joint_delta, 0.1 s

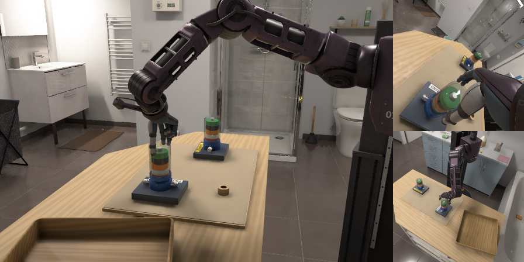R joints -49 133 -14 71 -49 77 -34, 334 -552 974, 0 0 -100, -96 -27 0, 73, tips 13 -4 104, 20 82 105, 5 82 105, -9 35 52, -18 33 47. Torso joints 680. Base. Camera 1010 12 1282, -80 -53 -29, -55 83 0

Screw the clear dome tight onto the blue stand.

R561497467575448422460499t500500500i500500500m500500500r500499502l500500501 B500500500
